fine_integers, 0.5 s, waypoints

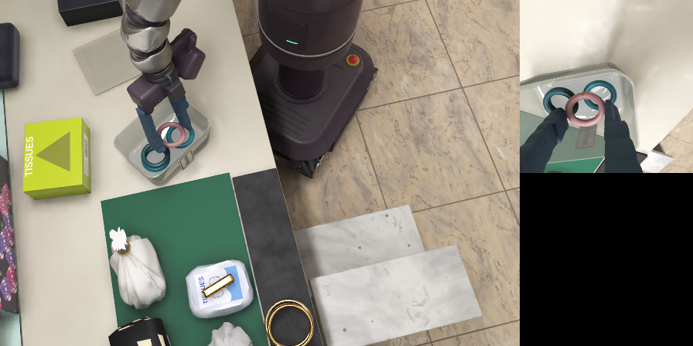R 550 -29 778, 9 20 -98, -98 20 -5, 66. Camera 893 409 1876, -29 -19 -94, -53 85 -1
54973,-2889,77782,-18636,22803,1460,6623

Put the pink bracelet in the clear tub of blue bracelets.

55046,-2833,75834,-18642,22787,1283,8123
